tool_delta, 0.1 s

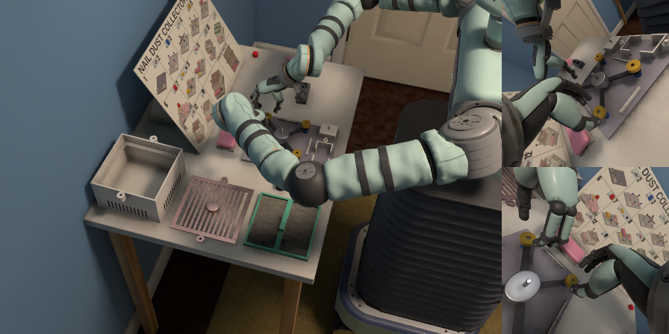R 52 1092 1072, 0 100 0, -97 0 24, 33, tips 13 16 104, 21 62 105, 5 62 105. L 21 1093 967, 0 100 0, -46 0 -89, 34, tips 13 -16 104, 20 -63 106, 5 -63 105. Base. Camera 1166, 1 78 62, 100 -1 0

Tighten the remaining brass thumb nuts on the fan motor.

R501500497500500500500t500500500i500500500m500500500 L500500498500500500499t500500500i500500500m500500500 B500500500
